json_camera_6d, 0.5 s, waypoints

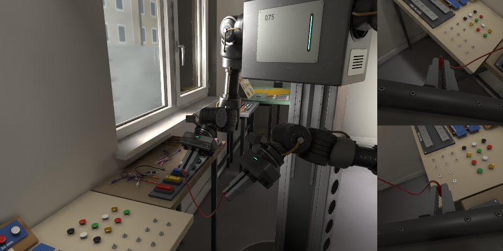R -11 134 799, -45 78 -44, -83 -18 53, 8. L 103 171 652, -73 68 -2, -25 -24 94, 8. Base. Camera 1235, -2 -96 -27
{"right": {"position": [-0.011, 0.134, 0.799], "rotation": [-0.333, -0.605, -0.723, -0.828, -0.179, 0.531], "gripper": 0.008}, "left": {"position": [0.103, 0.171, 0.652], "rotation": [-0.632, -0.694, -0.345, -0.246, -0.242, 0.939], "gripper": 0.008}, "base": [0.000, 0.000, 0.000]}

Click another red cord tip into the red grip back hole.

{"right": {"position": [-0.066, 0.161, 0.882], "rotation": [-0.283, -0.847, -0.451, -0.472, -0.286, 0.834], "gripper": 0.000}, "left": {"position": [-0.021, 0.177, 0.741], "rotation": [-0.430, -0.889, -0.155, 0.258, -0.286, 0.923], "gripper": 0.000}, "base": [0.000, 0.000, 0.000]}
